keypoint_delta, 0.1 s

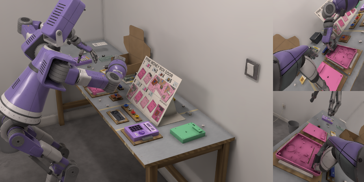R -188 1070 2315, -10 99 -5, -40 1 92, 16, tips 14 26 124, 16 68 125, 6 45 62, -10 43 55. L -340 951 2419, 0 100 1, -100 0 -2, 96, tips 15 12 123, 21 -106 124, 4 -106 125, -13 -107 122. Base. Camera 1122, 0 44 90, 100 0 0

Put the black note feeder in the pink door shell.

R506501504482498507494498479t501508498i501491498m500500500r500500500 L500500500 B500500500
